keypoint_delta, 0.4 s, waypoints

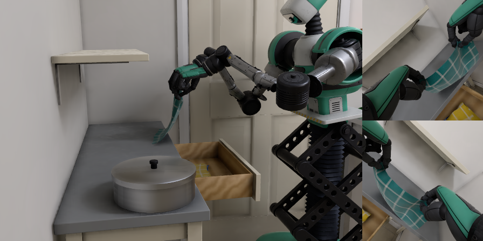R -17 210 1598, -30 95 -8, -91 -31 -26, 0, tips 19 57 117, 22 67 127, 4 62 126, -10 42 60, -22 41 54. L 4 210 1416, -31 95 5, 94 31 -17, 0, tips 22 -60 115, 22 -71 128, 4 -60 126, -10 -40 66, -21 -39 60. Base. Camera 1211, 0 21 98, 100 2 0

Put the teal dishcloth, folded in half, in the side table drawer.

R516465447517503500517505497t502508494i499493499m500497499r500500499l500500500 L517465448516502495515505494t501495496i499508499m500500500r500500499l500500500 B500501500
